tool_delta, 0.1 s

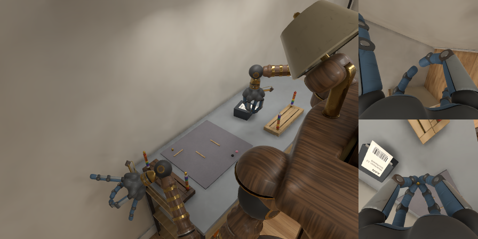R 371 1011 1275, 0 100 1, -63 1 -77, 7, tips 0 -13 179, 13 0 179, 0 14 179, -14 0 178. L -410 957 637, -90 36 -26, -16 28 95, 12, tips 0 16 163, 144 0 159, 0 -16 163, -143 0 160. Base. Camera 2023, -6 63 77, 100 10 0

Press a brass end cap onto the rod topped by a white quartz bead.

R537483487500501483493t500520487i473497482m502471480r528501481 L500500500t500500500i502500498m500500499r496500496 B500500500
